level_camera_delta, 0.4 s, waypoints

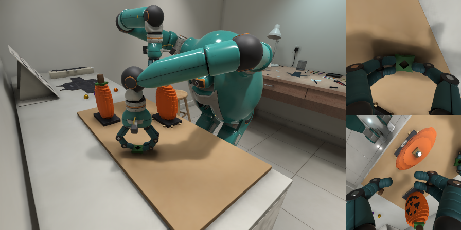R -68 216 775, 0 100 0, -9 0 -100, 41, tips 0 -30 130, 12 28 131, -12 28 131. L -108 380 517, -1 100 0, -100 -1 -3, 29, tips 0 24 129, 12 -22 130, -12 -22 131. Base. Camera 1206, 1 44 90, 100 -1 0

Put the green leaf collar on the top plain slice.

R472511520500424501501t500499500i500501500m500500500 L502472507500505499485t500495498i500504499m500504498 B500500500
